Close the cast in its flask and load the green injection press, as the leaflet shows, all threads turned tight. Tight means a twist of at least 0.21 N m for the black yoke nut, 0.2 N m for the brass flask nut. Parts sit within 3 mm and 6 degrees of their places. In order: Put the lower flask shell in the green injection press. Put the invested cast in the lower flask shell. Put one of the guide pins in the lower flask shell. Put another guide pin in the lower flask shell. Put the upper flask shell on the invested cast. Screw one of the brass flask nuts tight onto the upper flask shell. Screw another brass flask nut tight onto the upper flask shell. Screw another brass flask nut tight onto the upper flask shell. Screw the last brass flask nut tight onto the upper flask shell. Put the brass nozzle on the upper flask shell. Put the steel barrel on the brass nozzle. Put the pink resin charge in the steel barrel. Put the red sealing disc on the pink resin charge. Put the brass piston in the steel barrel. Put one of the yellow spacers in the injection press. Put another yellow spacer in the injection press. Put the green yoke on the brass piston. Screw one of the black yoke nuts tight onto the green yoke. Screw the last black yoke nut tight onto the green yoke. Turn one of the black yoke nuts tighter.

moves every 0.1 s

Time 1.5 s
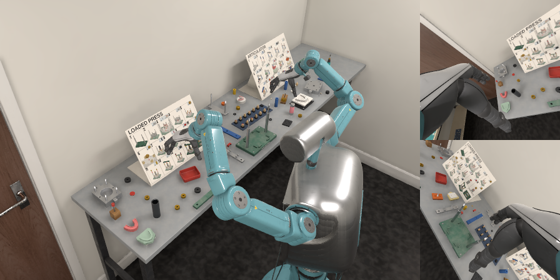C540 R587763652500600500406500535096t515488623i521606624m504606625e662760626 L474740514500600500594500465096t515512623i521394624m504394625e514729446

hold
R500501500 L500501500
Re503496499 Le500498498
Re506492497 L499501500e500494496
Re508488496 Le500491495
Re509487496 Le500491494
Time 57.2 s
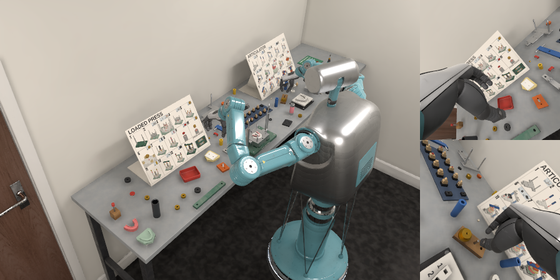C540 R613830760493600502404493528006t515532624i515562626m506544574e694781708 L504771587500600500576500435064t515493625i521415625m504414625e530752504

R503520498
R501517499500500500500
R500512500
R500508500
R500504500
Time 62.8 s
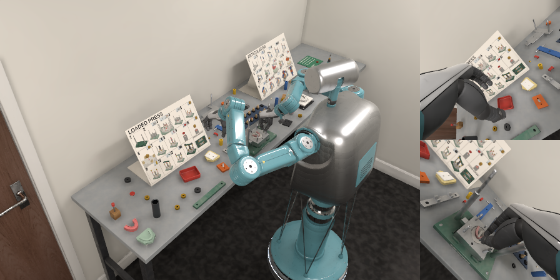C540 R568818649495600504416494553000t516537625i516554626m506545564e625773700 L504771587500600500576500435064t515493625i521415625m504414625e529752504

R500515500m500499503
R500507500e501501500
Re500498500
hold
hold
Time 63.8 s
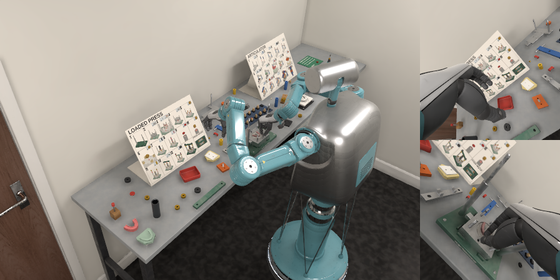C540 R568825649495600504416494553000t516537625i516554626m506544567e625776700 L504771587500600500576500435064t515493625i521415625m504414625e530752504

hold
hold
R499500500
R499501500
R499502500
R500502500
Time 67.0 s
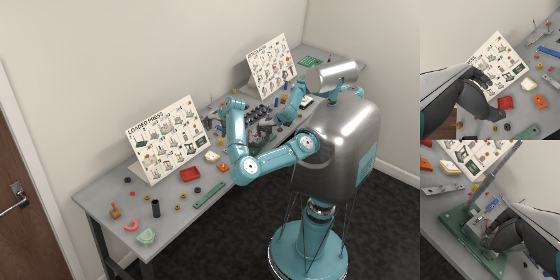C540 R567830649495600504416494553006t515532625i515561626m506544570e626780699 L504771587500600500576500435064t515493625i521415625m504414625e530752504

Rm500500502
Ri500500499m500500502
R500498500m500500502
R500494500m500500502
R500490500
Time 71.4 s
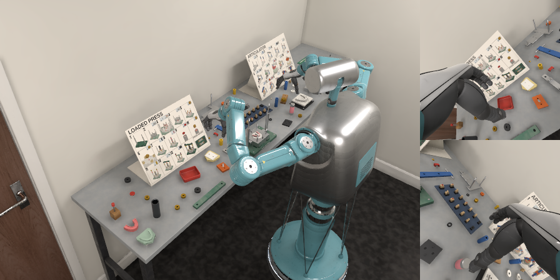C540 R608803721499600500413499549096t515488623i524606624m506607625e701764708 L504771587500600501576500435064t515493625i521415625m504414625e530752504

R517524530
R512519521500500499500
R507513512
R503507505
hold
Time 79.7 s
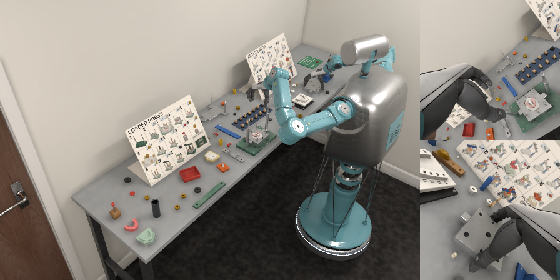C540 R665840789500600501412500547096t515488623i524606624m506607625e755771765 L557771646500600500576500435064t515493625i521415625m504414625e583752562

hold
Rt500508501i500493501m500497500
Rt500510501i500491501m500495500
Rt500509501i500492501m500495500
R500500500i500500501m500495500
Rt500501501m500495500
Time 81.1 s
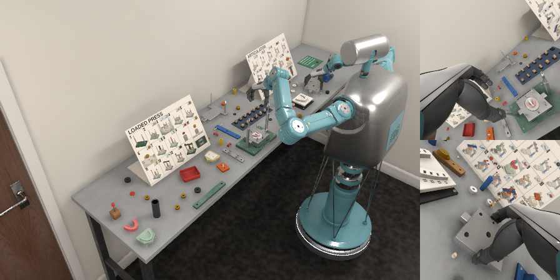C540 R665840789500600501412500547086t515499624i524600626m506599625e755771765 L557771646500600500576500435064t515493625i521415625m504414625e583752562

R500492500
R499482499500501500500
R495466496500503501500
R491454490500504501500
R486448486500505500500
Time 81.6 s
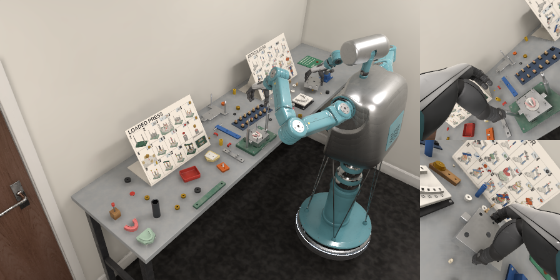C540 R664828788500600500414500550086t515499624i524600626m507599625e756769765 L557771646500600500576500435064t515493625i521415625m504414625e583752562

R483449483500505500500
R481451480500505500500
R481452479500506500500e477494511
R480452478500506500500e472492512
R479453478500505500500e467491512
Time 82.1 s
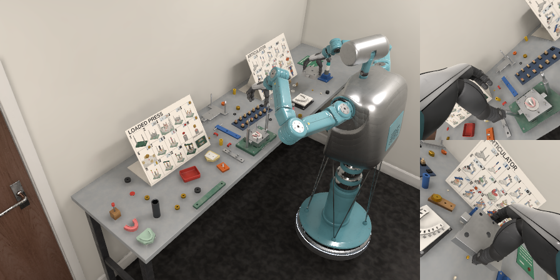C540 R654803777500600500419500559086t515499624i524600625m507599625e746766770 L557772646500600500576500435064t515493625i521415625m504414625e582752563

R479453478500505500500e463490511
R480455479500505500500e461487509
R483460482500504500500
R487470486500503500500
R493483493500502500500
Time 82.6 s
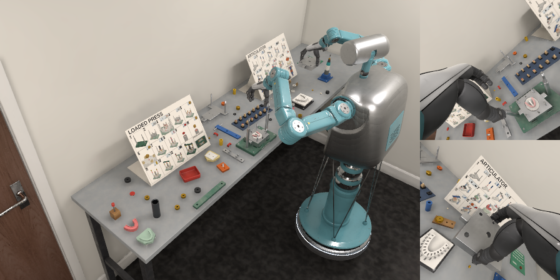C540 R645783767500600500424500565086t515499624i524600625m507599625e728760774 L556772646500600500576500435064t515493625i521415625m504414625e583752562

R498493498
hold
hold
hold
B500502500
B499508500
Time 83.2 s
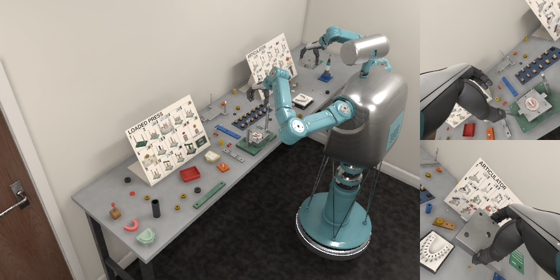C540 R644781767500600500425500566086t515499624i524600625m507599625e727760774 L556771646500600500576500435064t515493625i521415625m504414625e582752562

B499515500
B498523500
B498531500
B497538500
B497544499
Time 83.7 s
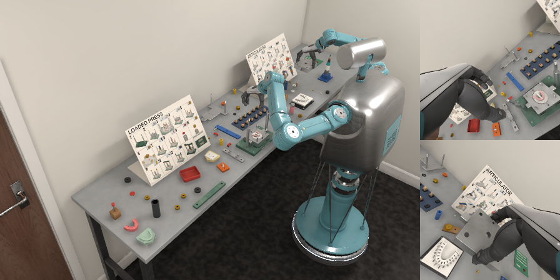C540 R636781756500600500425500566086t515499624i524600626m507599625e718760763 L548771635500600500576500435064t515493625i521415625m504414625e574752551

B496550499
B495556500
Rt504545495m499477499 B495560500
B495564500
B495567499
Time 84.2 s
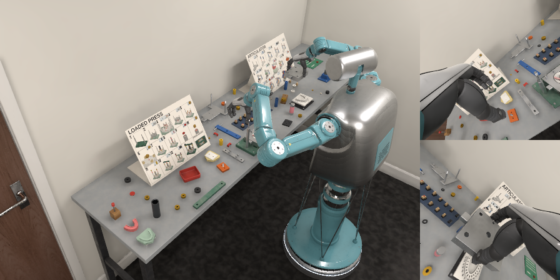C540 R618781730500600500425500566086t515499625i524600626m506599625e700760737 L530771609500600500576500435064t515493625i521415625m504414625e555752526

B495568499
R500498499 B495569500
B495570500
B494569499
B494567499
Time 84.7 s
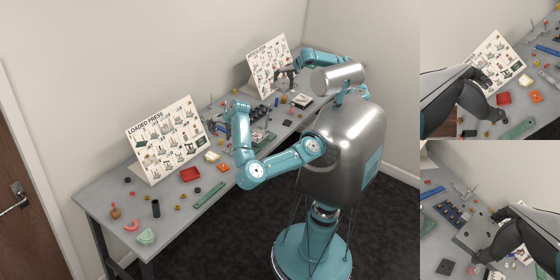C540 R595781700500600500425500566086t516499625i524600625m506599625e677760706 L506772579500600500576500435064t515493625i521415625m504414625e532752495

B495565500
B496562500
B496557500
Rt501545495 B496552500
B496547500
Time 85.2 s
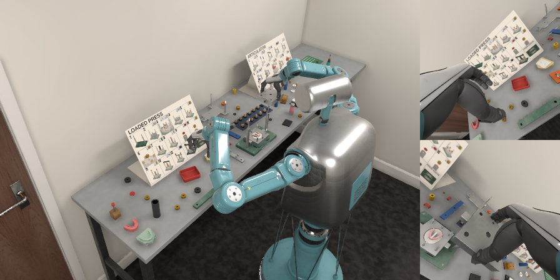C540 R575781673501600500425500566086t516499625i524600626m506599625e658760680 L487772552500600500576500435064t515493625i521415625m504414625e512752469

B496541499
B497534499
B498526500
B499518500
B499511500
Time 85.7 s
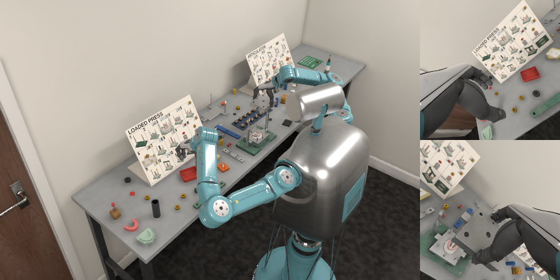C540 R565781659501600500425500566086t515499625i524600626m506599625e648760666 L476772538500600501576500435064t515493625i521415625m504414625e502752455

hold
hold
hold
hold
hold
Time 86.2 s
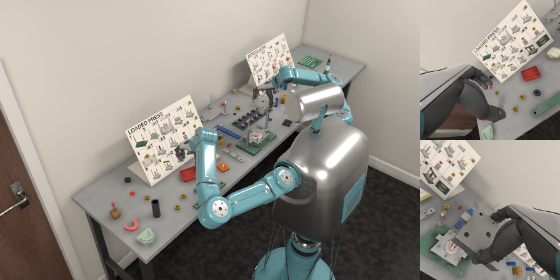C540 R565781659500600500425500566086t515499624i524600626m506599625e647760665 L476771538500600500576500435064t515493625i521415625m504414625e501752454

hold
hold
R506500494
R512501486
R518494476
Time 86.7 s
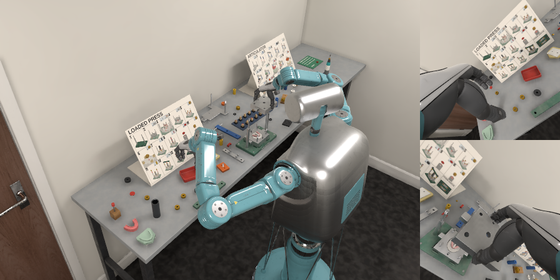C540 R567782656500600500425500566086t515499624i524600626m506599625e649760665 L476772538500600500576500435064t515493625i521415625m504414625e501752454

R518489472
R504505484
R488528500
R481543510499499500500
R482546512
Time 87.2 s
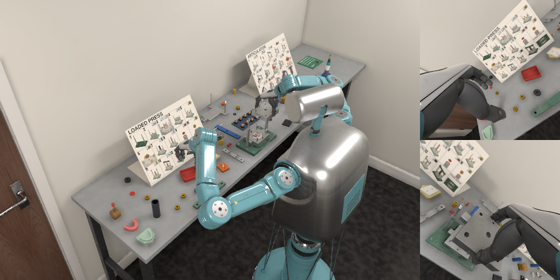C540 R566791651500600500425500566086t515499624i524600626m506599625e648764665 L476772538500600500576500435064t515493625i521415625m504414625e501752454

R486547511
R488545510e499517498
R491538507e502513499
R495529504e502510499
R498520501
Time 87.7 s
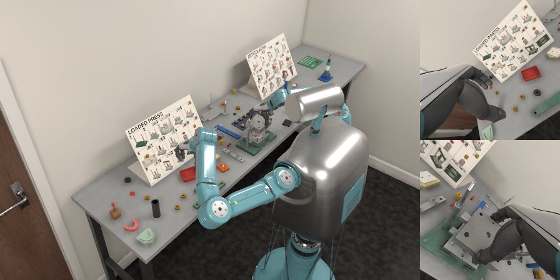C540 R561813655500600500424500566086t515499624i524600626m506599625e649773664 L476772538500600500576500435064t515493625i521415625m504414625e501752454

R500511500
R500504500
hold
hold
hold
R500499499501499499500
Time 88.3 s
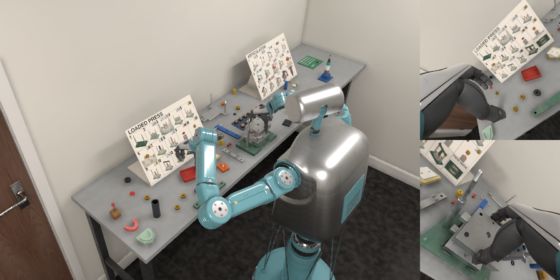C540 R561816655500600500425500566086t515499624i524600626m506599625e649774664 L476771538500600500576500435064t515493625i521415625m504414625e501752454

R499500499502499499500
R499501499502500499500
R500503500
R500504500
R500504500
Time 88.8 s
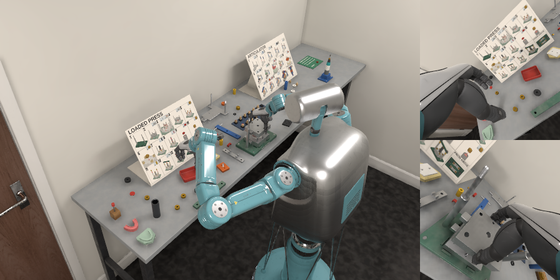C540 R561818655501600502424500565086t515499624i524600626m506599625e648775664 L476771538500600500576500435064t515493625i521415625m504414625e501752454

R500503499
R500503500
R500503500
R500503500
R501503500
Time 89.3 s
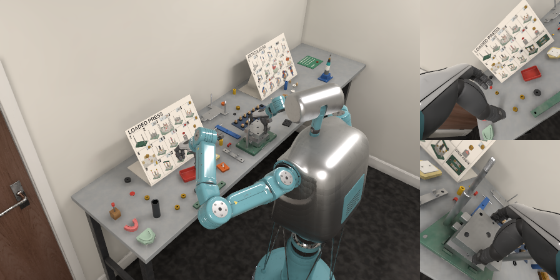C540 R561821655501600502424500565086t515499624i524600626m506599625e648776664 L476771538500600500576500435064t515493625i521415625m504414625e501752454

R501503499
R500504499
R500504499t501544495i500477502
R500503500
R500503500
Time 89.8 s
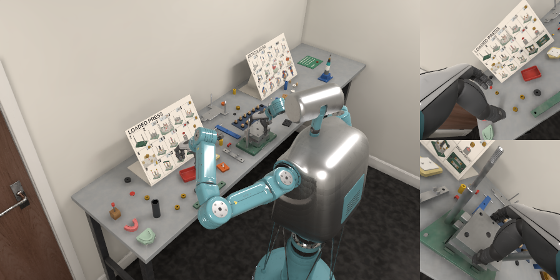C540 R561824655501600502424500565086t514499624i525599626m506599625e648777663 L476772538500600500576500435064t515493625i521415625m504414625e501752454

R500504500
R500504499
R500503499
R500503500
R500503500
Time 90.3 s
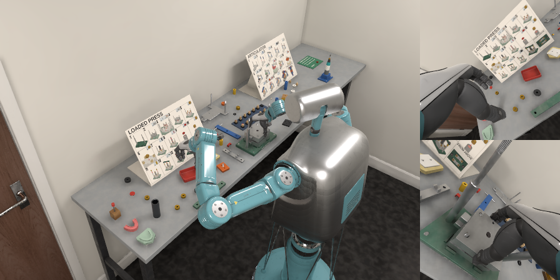C540 R561827655501600502424500565086t514499624i525599626m507599625e648779663 L476772538500600500576500435064t515493625i521415625m504414625e501752454

R500504500
hold
R500500500t503544495i498477502
hold
hold
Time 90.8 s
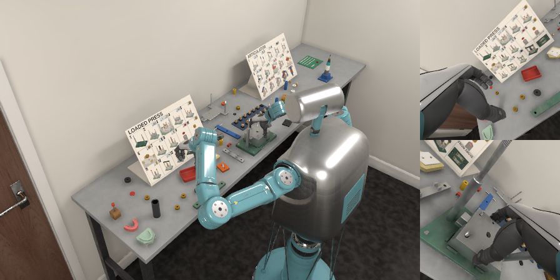C540 R561828655501600502424500565086t514499624i525599626m507599625e648779663 L476771538500600500576500435064t515493625i521415625m504414625e501752454

R501500499t502523501i499489502m499488501
Rt499500500i501500500m501500500
Rt500499500i500501500m500501500
R500500500t500499500i500501500m500501500
Rt500499500i500501500m500501500
Rt500498500i500501500m500502500
Rt501493499i500503499m500505500
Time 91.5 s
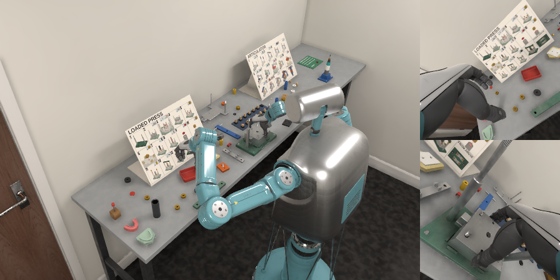C540 R561828655501600502424500565093t514495624i525603625m507602625e648779663 L476771538500600500576500435064t515493625i521415625m504414625e501752454

Rt501493499i499503499
hold
Rt501498500
hold
hold
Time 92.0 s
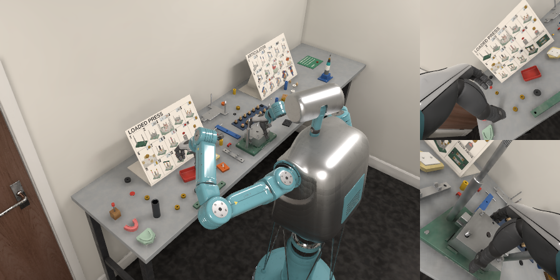C540 R561828655501600502424500565096t515487623i524606624m507606625e648779663 L476771538500600500576500435064t515493625i521415625m504414625e501752454

R500496500
R500489500
R503478496t500507502i500490502m500494500
R508468490t500513502i500484502m500489500
R507461482t500513501i500485501m500488500e498482504
